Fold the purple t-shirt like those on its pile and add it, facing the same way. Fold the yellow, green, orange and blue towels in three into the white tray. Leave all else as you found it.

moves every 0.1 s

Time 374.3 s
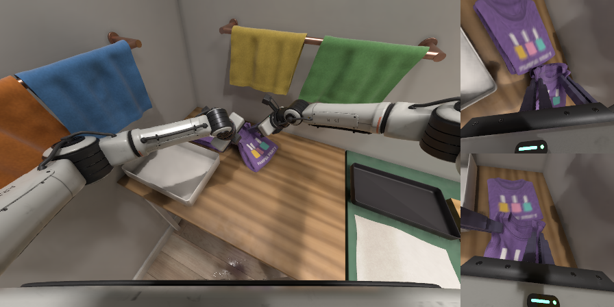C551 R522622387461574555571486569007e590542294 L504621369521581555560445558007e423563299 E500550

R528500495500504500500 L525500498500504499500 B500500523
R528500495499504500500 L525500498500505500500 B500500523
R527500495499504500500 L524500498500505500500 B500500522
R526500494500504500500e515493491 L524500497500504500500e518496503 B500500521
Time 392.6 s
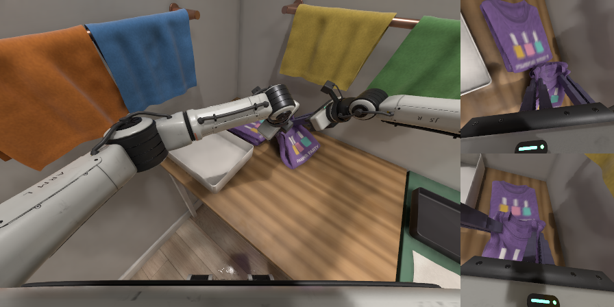C551 R562604380469570564577479560007e617532274 L543604364528580552565444551007e455553300 E500550

R487497511502494499500 L491496506500494500500
R485496512502494499500 L489496507500494500500
R484496513502493499500 L487497509500493500500
R485498513502493499500 L487498510500493500500
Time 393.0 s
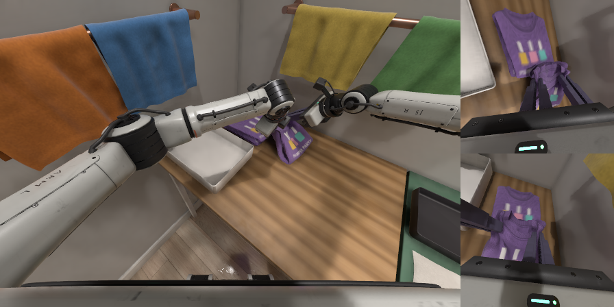C551 R556602385464569563570476567007e613534279 L538602367523581555560444558007e454552300 E500550

R484499513502494499500 L487498510500495500500
R483499513502496499500 L486499511500496500500
R483499514501497499500 L485500512500496500500
R484500514 L485500512
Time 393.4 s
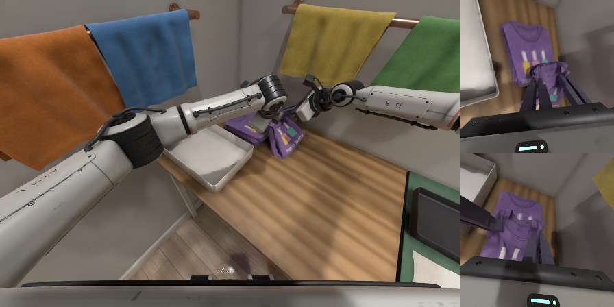C551 R548602391460568561565474572007e607536285 L532602372519581556556444562007e452552301 E500550

R484500514501499500500 L485500512500498500500
R483499514501498500500 L484500512
R483500513501498499500 L484500513500499500500
R483500513 L483500514500498500500
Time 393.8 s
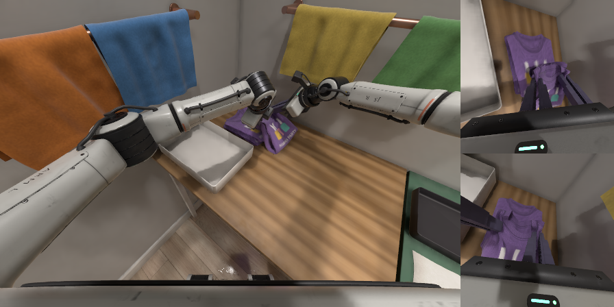C551 R541602397459568561563473573007e599538290 L525602378517581557554444563007e449552301 E500550

R483499514501499500500 L484500513
R484500514 L484500513500499500500
R484501513 L483501513
R483501513501500499500 L483501513
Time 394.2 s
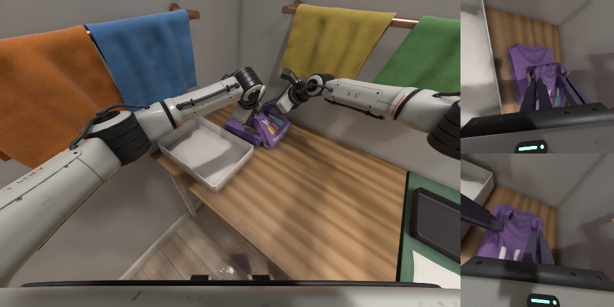C551 R533602403458568560562473574007e591541295 L517602384516581557553444564007e445551302 E500550

R483501513 L484502512
R484502512 L484503512
R486503512 L485503512
R486504511501500499500 L486503511
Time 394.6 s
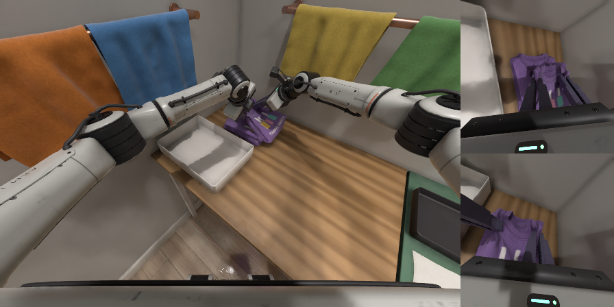C551 R526603409459568561562472573007e581543299 L510603390517581557553444564007e442552302 E500550

R487504511 L486504511
R487504510 L487505510
R488505509 L489505509
R490506508 L490506508
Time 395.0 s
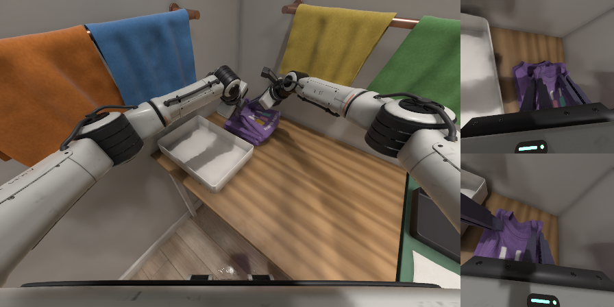C551 R521605413459568561561471573007e570546301 L505605394517581557553444564007e441552302 E500550

R491508507 L490508507
R492509507 L492509506
R495506504 L496506503
L499502500
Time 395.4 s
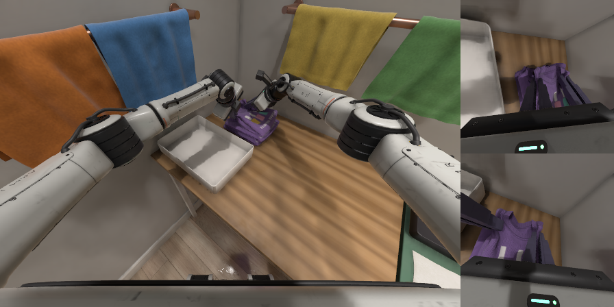C551 R517609416459568561561471573007e560549302 L502608396517581557553444564007e441554302 E500550

hold
hold
hold
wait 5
R500501500 L500501500
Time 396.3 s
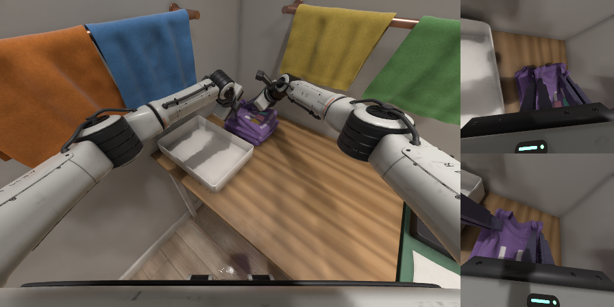C551 R517608416459568561562471573007e560549302 L501608396516581557553444564007e440554302 E500550

R501503500 L501503500
R501505499 L502505499
R501506499 L502506499
R502507498 L502505499
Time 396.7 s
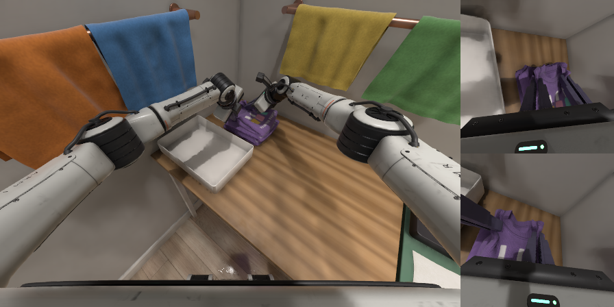C551 R518610416459567562562471573007e561550302 L502611396516581557553444564007e441555302 E500550

R501507498 L501505499500500501500
R502508498 L501506499
R501509498 L502506499499500500500
R502510498 L501507499
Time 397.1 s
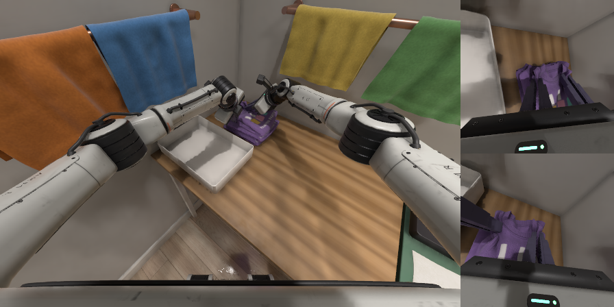C550 R518611416459567562562470573007e562551302 L503612396516581556554445564007e442556302 E500550

R500501500500500500500 L499500501500500500500
R500500500499500499500
hold
hold
